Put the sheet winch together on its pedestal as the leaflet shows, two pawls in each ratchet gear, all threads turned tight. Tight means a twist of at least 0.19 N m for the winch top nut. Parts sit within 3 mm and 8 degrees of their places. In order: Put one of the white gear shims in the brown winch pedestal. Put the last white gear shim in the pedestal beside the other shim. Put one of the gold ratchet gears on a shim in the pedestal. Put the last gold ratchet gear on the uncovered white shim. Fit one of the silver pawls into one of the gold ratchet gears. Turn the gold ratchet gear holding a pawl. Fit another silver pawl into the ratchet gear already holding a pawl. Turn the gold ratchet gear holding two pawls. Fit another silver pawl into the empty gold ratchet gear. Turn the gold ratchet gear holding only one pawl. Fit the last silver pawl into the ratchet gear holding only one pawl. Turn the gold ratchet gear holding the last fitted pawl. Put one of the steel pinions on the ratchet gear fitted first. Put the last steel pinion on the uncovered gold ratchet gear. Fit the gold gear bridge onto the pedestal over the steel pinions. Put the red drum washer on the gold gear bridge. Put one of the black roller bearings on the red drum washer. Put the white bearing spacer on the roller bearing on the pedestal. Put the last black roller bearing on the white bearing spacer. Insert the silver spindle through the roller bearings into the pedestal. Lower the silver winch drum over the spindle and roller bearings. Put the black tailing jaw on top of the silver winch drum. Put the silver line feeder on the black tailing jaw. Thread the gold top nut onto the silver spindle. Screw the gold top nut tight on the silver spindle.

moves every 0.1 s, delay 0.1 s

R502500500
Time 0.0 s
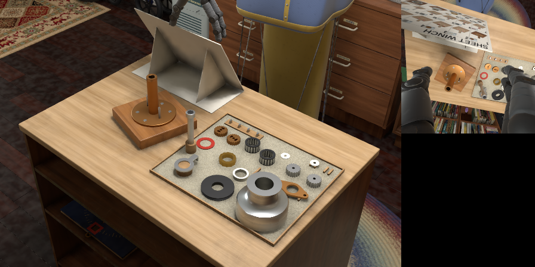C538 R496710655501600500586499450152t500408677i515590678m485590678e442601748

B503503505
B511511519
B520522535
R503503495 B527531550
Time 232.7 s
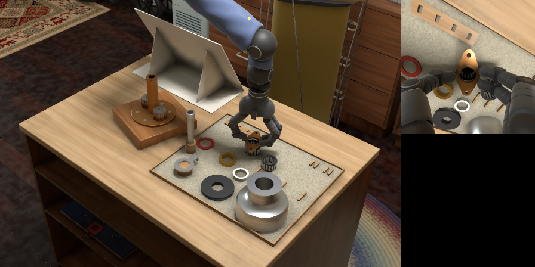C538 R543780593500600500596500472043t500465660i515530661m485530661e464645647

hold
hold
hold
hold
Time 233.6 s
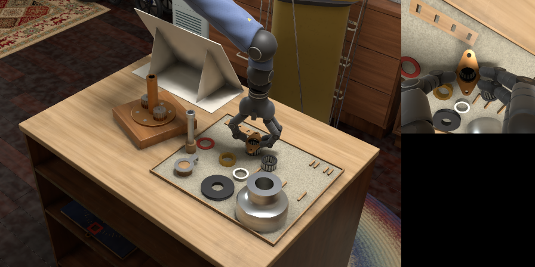C538 R543781593500600500596500471043t500465660i515530661m485530661e464646646

R502505501
hold
R501501500
hold
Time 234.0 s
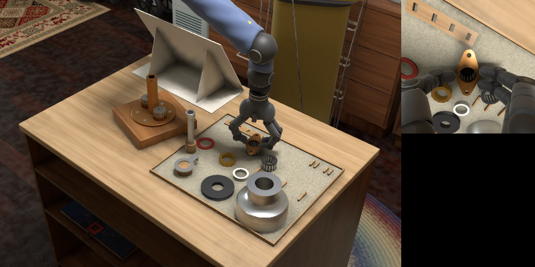C538 R543783593500600500596500471043t500465660i515530661m485530661e464647646

hold
R501500501t500509496i500493498m500493498
Rt500503498i500497499m500498499
Rt500499501i500501500m500501500
Rt500498503i500502500m500502500
Rt500496507i500504500m500504500
Rt500495508i500505500m500505500
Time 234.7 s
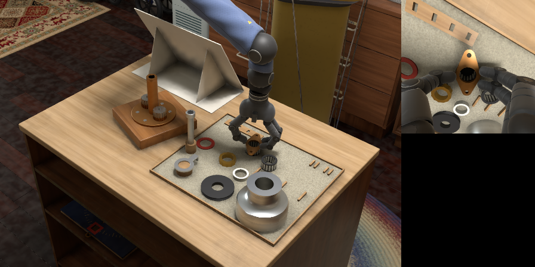C538 R543783594500600500596500471046t500463662i515532661m485532661e464647646

Rt500489513i500514516m500514516
Rt500489510i500510515m500510515
Rt500494506
Ri500503504m500503504
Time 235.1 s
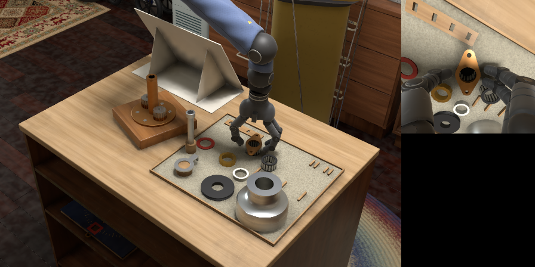C538 R543783593500600500596500471071t500451676i515545675m485545675e464647646

Rt500497501
Rt500501499
Rt500501499
hold
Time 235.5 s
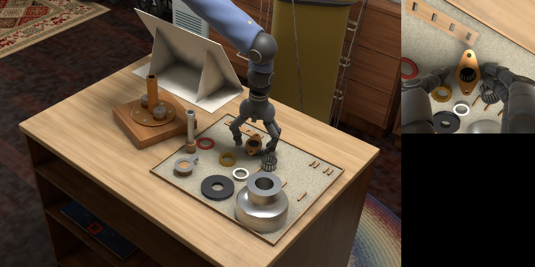C538 R543783594500600500596500471074t500451677i515548678m485548678e464647646

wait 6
R501499501
R500498501
R500497501
hold
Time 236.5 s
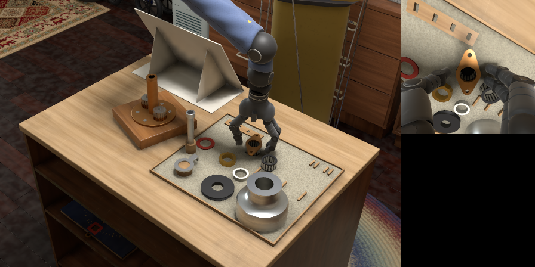C538 R543782594500600500596500471074t500451676i515548678m485548678e464646646

R501498501
R501498501
R500498501
hold
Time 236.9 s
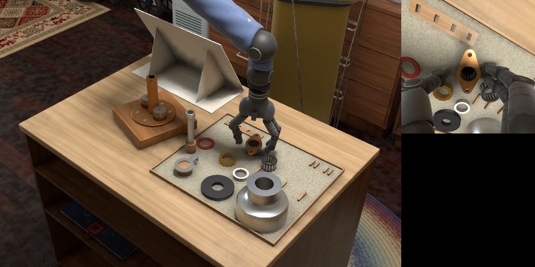C538 R543781594500600500596500471074t500451676i515548678m485548678e464646647

hold
hold
Rt500515500i500488500m500489500
hold
Rt500515500i500489500m500489500
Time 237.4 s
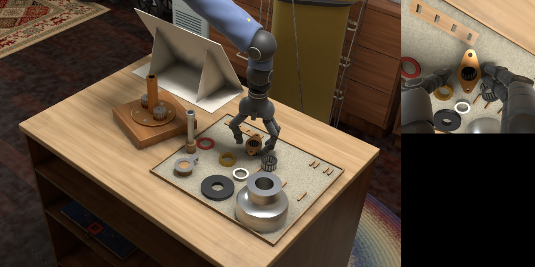C538 R543781594500600500596500471055t500462677i515540678m485540678e464646647

Rt500508500i500489500m500489500
Rt500509500i500490500m500491500
Rt500511499i500489500m500489500
Rt500515498i500487499m500488499
Rt500518496i500485497m500486498
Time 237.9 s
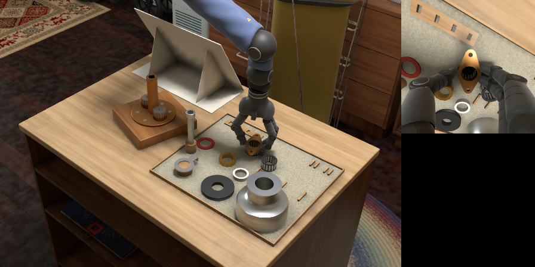C538 R543781594500600500596500471045t500467678i515534680m485534680e464645647

Rt500521493i500484496m500484496
hold
hold
R501499501
R501496501
